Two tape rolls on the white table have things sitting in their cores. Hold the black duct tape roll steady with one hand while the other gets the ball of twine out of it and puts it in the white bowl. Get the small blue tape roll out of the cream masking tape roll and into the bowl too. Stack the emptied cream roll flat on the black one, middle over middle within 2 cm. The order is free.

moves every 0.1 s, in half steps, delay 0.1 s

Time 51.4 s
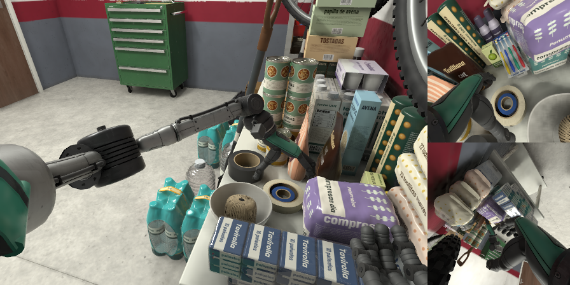C531 R547549293512479597503598521073t515503625i521591626m504591625r488591622l473593608e545586178 L546611382499599489400500509096t515524616i521382617m504382618r487381614l472385594e453566345

L505546497e507512492
L503540497e505512491
L500534500
L500520500
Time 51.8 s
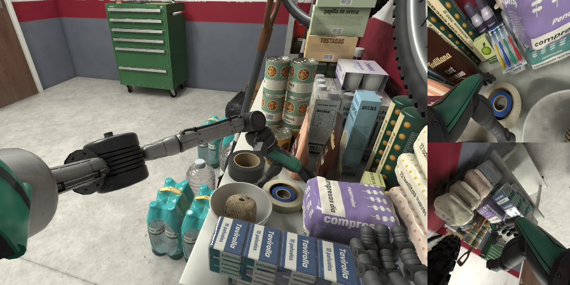C531 R547549293512479597503598521073t515503625i521591626m504591625r488591622l473593608e545586178 L547621381499599489400500509096t515524616i521382617m504382618r487381614l472385594e455568344

hold
hold
Lt500499501i500503502m500502502r500503502l500503502
Lt500492505i500508505m500508505r500508505l500508506
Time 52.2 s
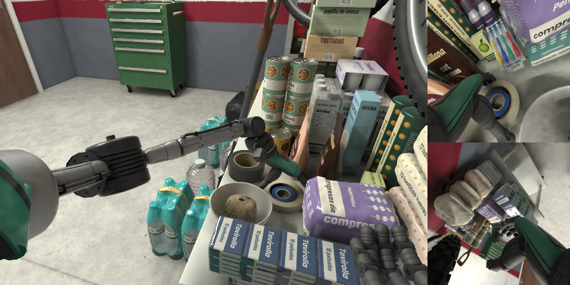C531 R547549293512479597503598521073t515503625i521591626m504591625r488591622l473593608e545586178 L547624381499599489400500509096t515524616i521382617m504382618r487381614l472385594e456569343

Lt500488507i500512507m500512507r500512507l500511508
Li500512506m500512505r500512505l500511507
Li500508503m500511503r500511503l500508505
Lt501492503i500502501m500497499r500502501l500501501
